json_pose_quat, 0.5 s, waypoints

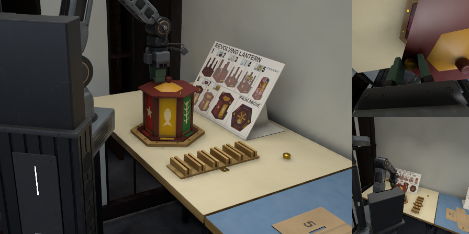R 306 -232 990, 1 0 -100, -80 -60 -1, 31. Base. Camera -1200 -533 1449, 92 14 -37, 16 -99 2
{"arm": {"position": [0.306, -0.232, 0.990], "rotation": [0.002, -0.894, 0.447, -0.004], "gripper": 0.031}, "base": [0.000, 0.000, 0.000]}

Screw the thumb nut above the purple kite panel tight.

{"arm": {"rotation": [0.000, -0.995, -0.103, -0.002]}}
